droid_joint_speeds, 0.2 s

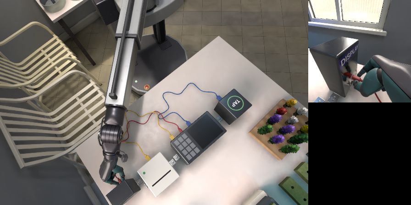R joints 36 89 271 -7 -41 57, 796 -531 45, 54 11 -83, 20 -98 0, 0, tips 16 37 121, 15 65 123, 7 32 69, -8 28 64, -17 31 56. Torso joints 570. Base. Camera 879 -308 906, -34 8 -94, 49 86 -10

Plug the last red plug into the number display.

[0.00, 0.00, 0.000, 0.00, 0.00, 0.00, 0.89, -0.003, -0.022, 0.000, -0.001, 0.014, 0.000, 0.000, 0.008, 0.039, -0.005, 0.005, 0.025, -0.004, 0.002, 0.033, 0.000, 0.000, 0.000, 0.00]
